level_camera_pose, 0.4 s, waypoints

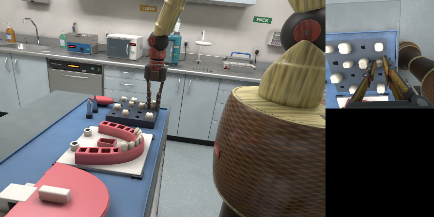R -10 343 865, 0 100 -1, 99 0 -11, 22. Base. Camera 404, 4 38 92, 100 -10 0
R497586466500600499599500489022 B500500500

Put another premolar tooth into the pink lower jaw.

R497572464500600500600500498000
